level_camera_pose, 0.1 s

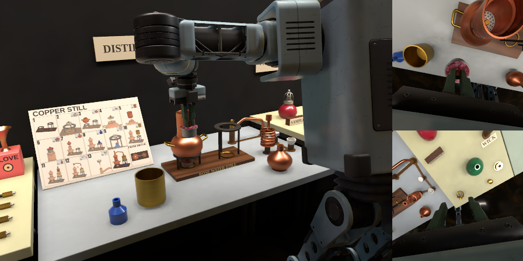R 610 131 1299, 0 100 -1, 99 0 13, 50. L -34 284 949, 1 100 0, 89 0 46, 11. Base. Camera 1257, -1 31 95, 100 4 0
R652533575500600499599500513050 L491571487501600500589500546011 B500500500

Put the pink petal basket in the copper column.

L491559495501600500589500546000
